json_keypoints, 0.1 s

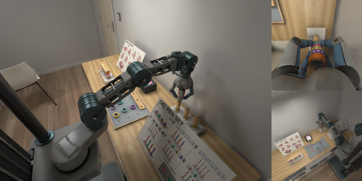R 740 65 155, 0 0 -100, 70 -71 0, 36, tips 0 -27 157, 28 0 157, 0 28 157, -27 0 157. Base. Camera 217 -404 757, 31 71 -64, 89 -44 -5
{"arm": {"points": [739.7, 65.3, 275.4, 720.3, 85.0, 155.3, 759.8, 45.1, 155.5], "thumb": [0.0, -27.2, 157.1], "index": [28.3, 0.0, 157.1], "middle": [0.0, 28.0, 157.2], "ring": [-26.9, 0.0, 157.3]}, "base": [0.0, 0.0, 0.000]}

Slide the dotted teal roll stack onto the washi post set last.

{"arm": {"points": [736.6, 64.6, 270.5, 722.5, 79.0, 150.5, 751.6, 49.7, 150.6], "thumb": [0.0, -20.5, 154.8], "index": [17.5, 0.0, 152.9], "middle": [0.0, 18.7, 153.8], "ring": [-16.1, 0.0, 153.0]}}
